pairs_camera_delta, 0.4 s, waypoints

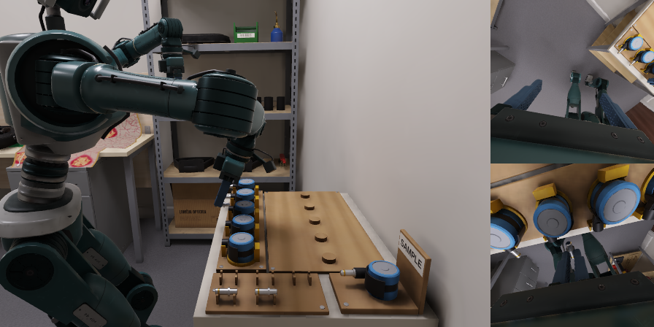R -64 92 835, -36 89 27, -3 28 -96, 9. L -232 -225 1104, 2 96 28, 39 25 -89, 110. Base. Camera 387, -2 -96 -28

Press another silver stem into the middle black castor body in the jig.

R: position x=-12 y=+16 z=+38 rotation rx=+0.3 ry=+0.1 rz=+0.1 grip=-9 | L: position x=+0 y=+0 z=+0 | base forward=+0 left=+0 turn_left=+0.0
